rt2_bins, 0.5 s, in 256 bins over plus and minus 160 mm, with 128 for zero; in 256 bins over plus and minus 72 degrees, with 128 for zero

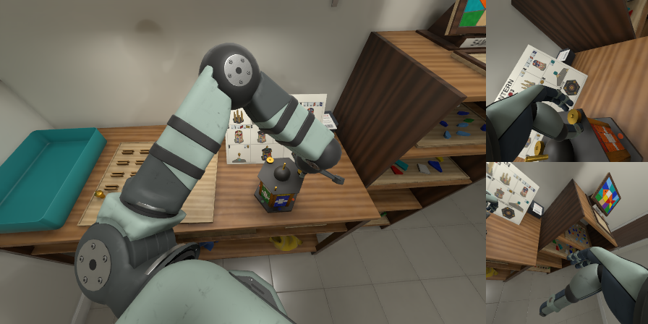R 404 -253 422, 1 0 -100, 100 0 1, 81, tips 13 -10 103, 18 89 104, 3 90 105, -11 90 102. L 525 62 169, 0 2 -100, -97 -24 0, 34, tips 12 -16 104, 20 -62 105, 5 -62 105, -8 -34 56. Base. Head 33 53. Camera 116 39 684, 51 33 -80, 55 -84 0

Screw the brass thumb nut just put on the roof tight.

0 128 128 128 128 128 128 0 128 128 128 128 128 128 128 128 128 128 128 128 128 129 126 128 128 126 197 128 123 128 128 135 128 128 134 128 128 128 128 128 128 128 128 128
